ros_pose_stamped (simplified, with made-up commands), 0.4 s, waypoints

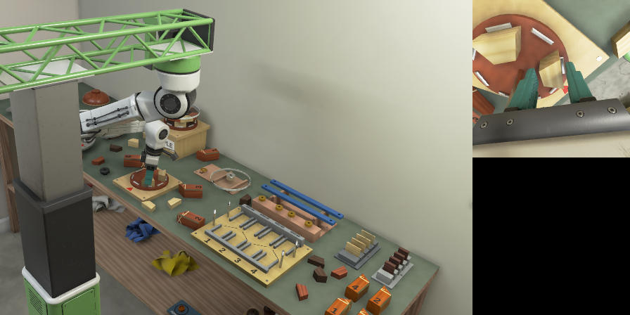R 460 298 60, -10 9 -99, -67 -74 0, 44. Base. Camera -601 -1085 1126, 66 58 -48, 69 -72 10
pose: {position: {x: 0.4604, y: 0.2984, z: 0.0596}, orientation: {x: -0.930, y: 0.361, z: 0.066, w: 0.025}}
gripper: {position: 0.0439}
base: {forward: 0.0000, left: 0.0000, turn_left: 0.000}

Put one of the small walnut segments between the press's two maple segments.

pose: {position: {x: 0.4644, y: 0.2854, z: 0.0971}, orientation: {x: -0.924, y: 0.377, z: 0.065, w: 0.026}}
gripper: {position: 0.0444}
